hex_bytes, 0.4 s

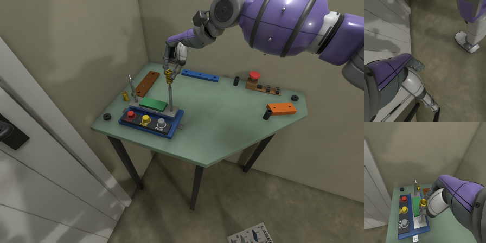R -38 294 441, -33 90 -28, -64 0 77, 8, tips 15 30 124, 15 62 126, 7 44 66, -10 42 59. L -286 903 -283, 0 76 -64, 28 -62 -74, 96, tips 15 12 123, 21 -106 124, 4 -106 125, -13 -107 122. Base. Head -16 50. Camera 1306, 0 77 64, 100 0 0

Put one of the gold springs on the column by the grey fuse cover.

7977FF8E2800800800FFF8058187F78007E57F88017FE81A7FE7F581D800800800800800800000800800800800800800800800800800800800800800800800800
